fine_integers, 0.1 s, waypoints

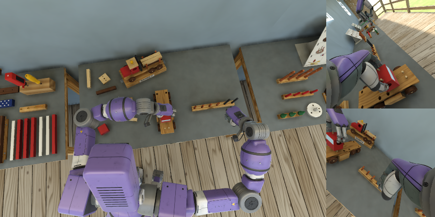R 486 -425 237, 0 0 -100, 88 48 0, 0, tips 21 44 80, 17 48 125, 6 44 74, -10 40 66. L 471 -105 161, -1 0 -100, -30 95 0, 52, tips 15 -12 125, 24 -79 125, 6 -79 125, -10 -42 56. Base. Camera 253 -126 1181, 24 4 -97, 15 -99 0
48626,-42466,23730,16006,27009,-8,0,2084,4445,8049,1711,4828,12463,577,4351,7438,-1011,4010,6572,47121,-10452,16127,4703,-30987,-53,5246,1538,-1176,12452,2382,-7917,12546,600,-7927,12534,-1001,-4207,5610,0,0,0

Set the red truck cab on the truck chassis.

48589,-42425,23681,16072,27005,-1,0,2142,4439,8092,1711,4831,12486,575,4352,7430,-1013,4014,6567,46952,-10578,15927,4709,-30989,-52,3823,1643,-3638,12054,2272,-6660,12375,636,-6662,12240,-996,-4127,5657,-38,4,1
